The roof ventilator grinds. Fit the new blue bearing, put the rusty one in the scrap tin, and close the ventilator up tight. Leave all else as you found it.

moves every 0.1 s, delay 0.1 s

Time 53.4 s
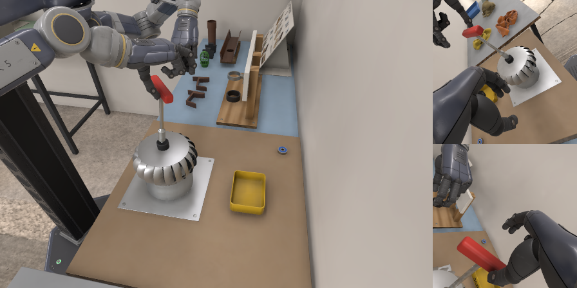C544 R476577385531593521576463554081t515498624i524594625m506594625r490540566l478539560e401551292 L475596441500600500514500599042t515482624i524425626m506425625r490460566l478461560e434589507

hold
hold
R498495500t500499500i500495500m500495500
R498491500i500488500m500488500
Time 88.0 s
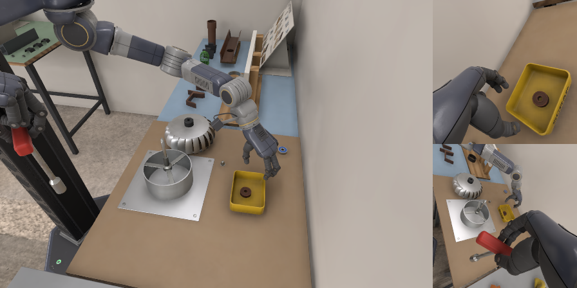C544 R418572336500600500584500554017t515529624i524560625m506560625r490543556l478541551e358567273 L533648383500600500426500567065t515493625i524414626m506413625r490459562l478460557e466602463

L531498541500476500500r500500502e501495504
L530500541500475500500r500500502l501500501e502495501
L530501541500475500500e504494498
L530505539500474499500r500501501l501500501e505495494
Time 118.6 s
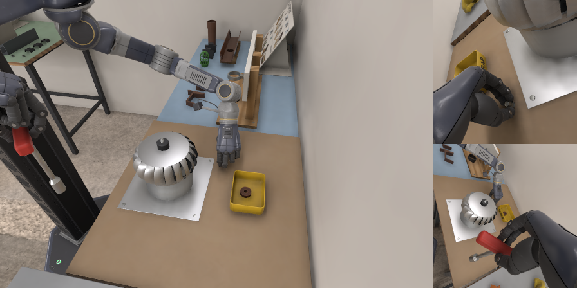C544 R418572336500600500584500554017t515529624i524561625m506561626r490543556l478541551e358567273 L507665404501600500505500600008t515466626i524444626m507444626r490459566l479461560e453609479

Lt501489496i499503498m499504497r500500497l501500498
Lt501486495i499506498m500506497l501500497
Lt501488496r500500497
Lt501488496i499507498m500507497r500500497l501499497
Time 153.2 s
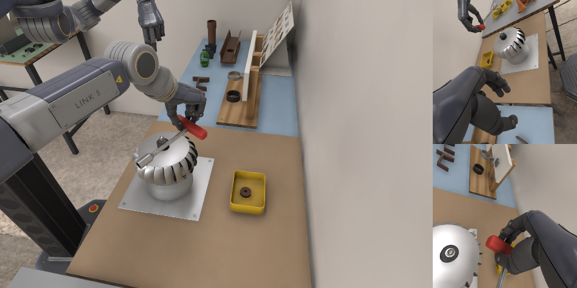C544 R481603383501600500563500577017t515530624i524562625m506562625r490542556l478542551e431553291 L440597482500600500465500594042t515481624i524425625m506425625r490460566l479461560e369583520

B499488580
B499488578
B499489574
B499489570
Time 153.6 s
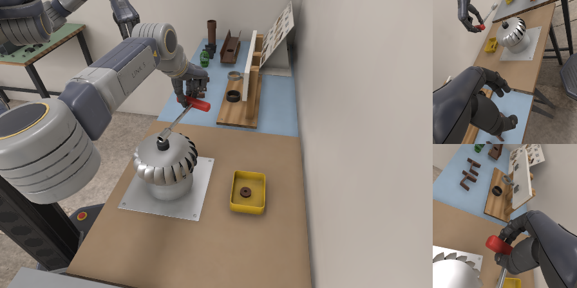C544 R481603408501600500543500590017t515530624i524562625m506562625r490542556l478542551e454553307 L416597494500600500444500583042t515481624i524425625m506425625r490460566l479461560e338583514

B500490565
Rt504524491m499490495 B500491559
B499492552
B499493545
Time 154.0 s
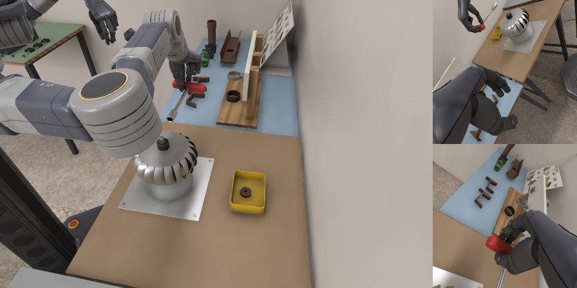C544 R475603430500600500522500598017t516530624i524562625m506562625r490542556l478542551e472553327 L393597500500600500427500568042t515481624i524425625m506425625r490460566l479461560e311583501

B499495537
Rt503526490i498487495m500489495 B499496529
B500497520
B500498510
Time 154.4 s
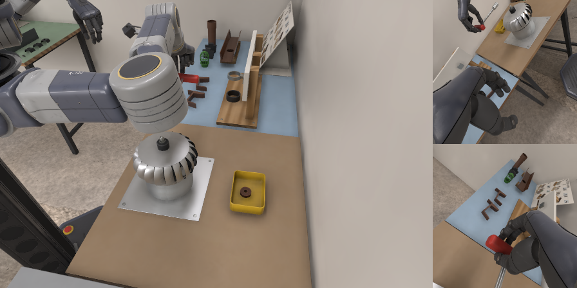C544 R470603440501600500511500599017t516531624i524562625m506562625r490542556l478542551e477553336 L381597501500600500420500560042t515481624i524425625m506425625r490460566l479461560e301583494

Ri498487496
hold
hold
hold
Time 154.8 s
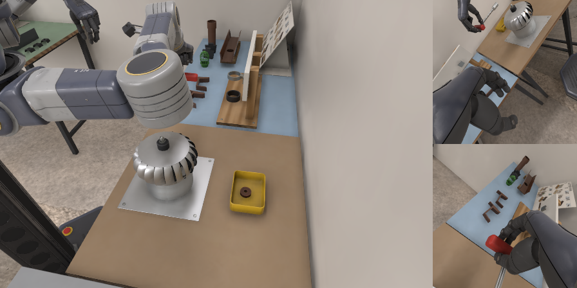C544 R470603440500600500510500599017t516531624i524562625m507562625r490542556l478542551e478553336 L381597501500600500419500559042t515481624i524425625m506425625r490460566l479461560e300583494

Rt502524491
hold
hold
R501500493500498500500t502523492i498488496m499490496
R503502486500496500500
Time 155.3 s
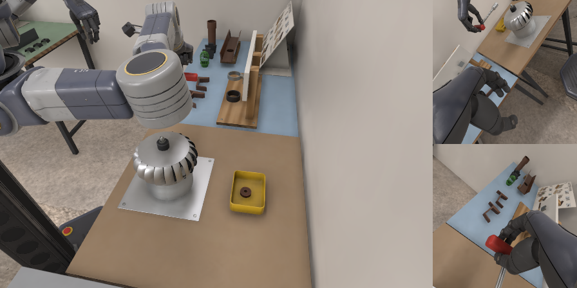C544 R470603440500600500510499600017t516531624i524562625m507562625r490542556l478542551e478554335 L380597501500600500419500559042t515481624i524425625m506425625r490460566l479461560e300583494

R508505476500493500500i498489496
R511508466500490500500t502522492e494517469
R514510457500488500500m499491496
R515511452500486500500
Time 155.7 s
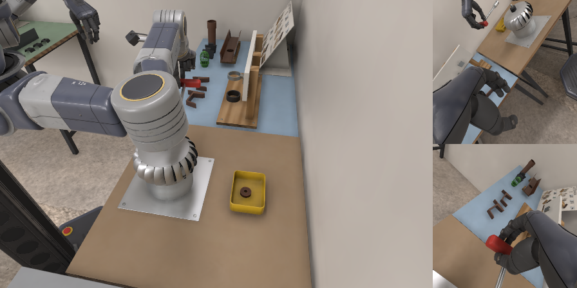C544 R473606429500600501498499600017t516531624i523562625m506562625r490542556l478542551e475561322 L380597501500600500419500559042t515481624i524425625m506425625r490460566l479461560e300583494

R516512451500485500500t502524491i499488496m500490495e484527463
R517513451500485500500e483522469
R516512451499485500500e483519473
R516512451499484500500e484517478
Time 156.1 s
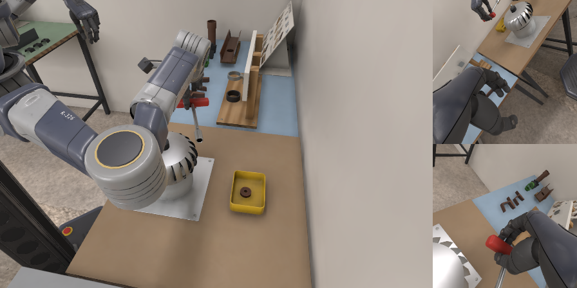C544 R480612407500600501476499597017t516531624i524562625m507562625r490542556l478542551e467572307 L380597500500600500419500559042t515481624i524425625m506425625r490460566l479461560e300583494

R517512451499484500500e486514483
R517512451499485500500e486511484
R516512451499485499500e488508487
R516512451499485499500e490506490
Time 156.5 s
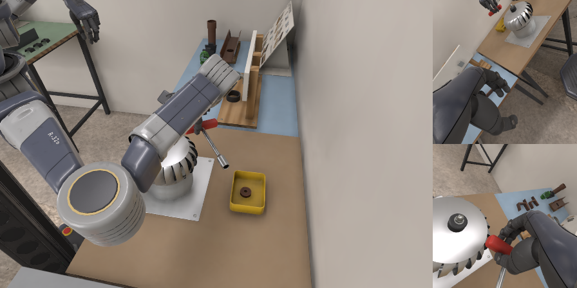C544 R487618386499600501455499589017t516531624i525562625m507562625r490542556l478542551e460578300 L381597501500600500419500559042t515481624i524425625m506425625r490460566l479461560e300583494

R516512451499485500500e493503493
R516512452499485500500e496500496
R516514452499484500500e498499498
R517515452499484500500e500499500
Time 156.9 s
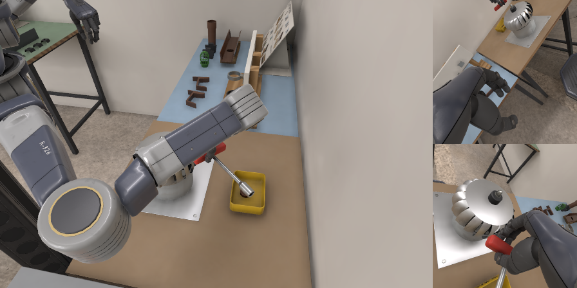C544 R494623365499600501436499577017t516531624i525562625m507562625r490542556l478542551e457579297 L381597500500600500419500559042t515481624i524425625m506425625r490460566l479461560e300583494

R516518453499484500500e502499502
R515522455499483499500e506497505
R514528459499482499500e509494508
R513533462499481499500e511496511
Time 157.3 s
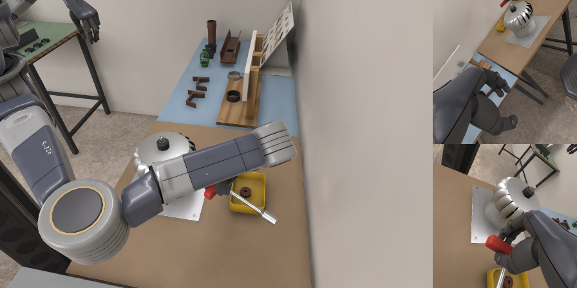C544 R501633344499600501419498558017t516531624i525562625m507562625r490542556l478542551e459579299 L381597500500600500419500559042t515481624i524425625m506425625r490460566l479461560e300583494

R511538468499481499500e513503515
R509542475499481499500
R505543483499482499500
R502541490499485499500
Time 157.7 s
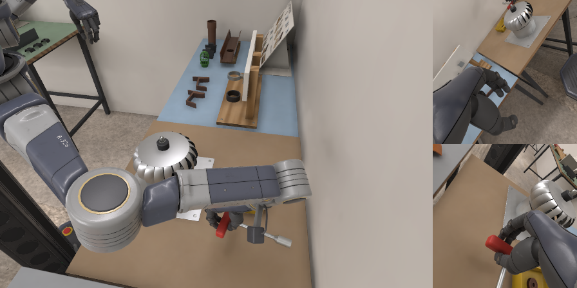C544 R505650331499600501406499534017t516531624i525562625m507562625r490542556l478542551e464583306 L381597500500600500419500559042t515481624i524425625m506425625r490460566l479461560e300583494

R501532495499490499500
R500522498500494499500
R500514500500497499500
R500510500
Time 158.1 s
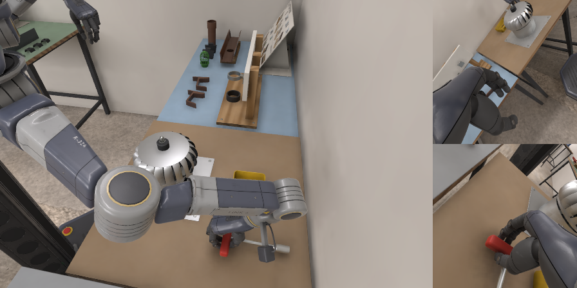C544 R506663329499600500402499521017t516531624i525562625m507562625r490542556l478542551e465588310 L381597500500600500419500559042t515481624i524425625m506425625r490460566l479461560e300583494

R499505500
R499501500500500500500
hold
hold
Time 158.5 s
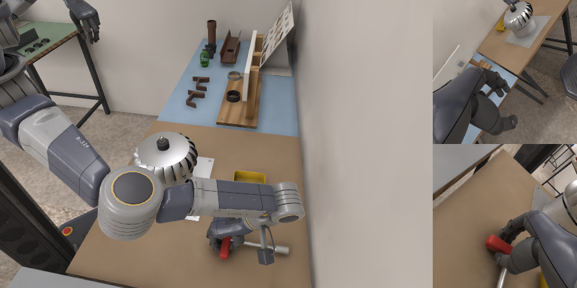C544 R506666329499600500402499520017t516531624i525562625m507562625r490542556l478542551e465589311 L381597500500600500419500559042t515481624i524425625m506425625r490460566l479461560e300583494

hold
Rt503524491
R499499501e502496501
hold
hold
